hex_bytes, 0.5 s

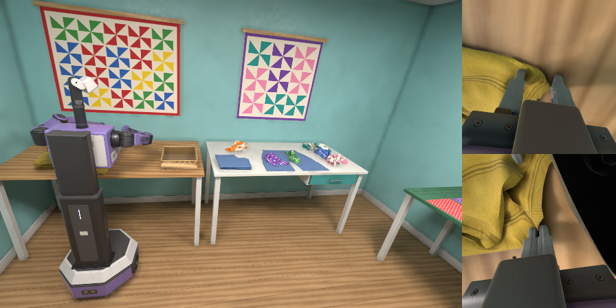R -946 860 1869, -39 91 -12, -18 5 98, 4. L -1067 862 1864, 1 100 -5, -16 5 99, 41. Base. Camera 881, 4 39 92, 100 -9 0

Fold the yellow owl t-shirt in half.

800800800800800800EEA8008018428008008008FD800800800
